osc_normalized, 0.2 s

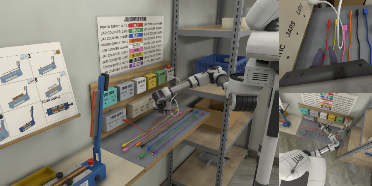R 719 -257 37, 11 -69 -71, -99 -16 0, 21. Base. Camera 174 1096 654, 45 -83 -32, -88 -47 -1

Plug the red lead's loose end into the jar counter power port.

[0.013, -0.083, -0.070, 0.000, 0.000, 0.000, 0.62, 0.000, 0.000, 0.000]
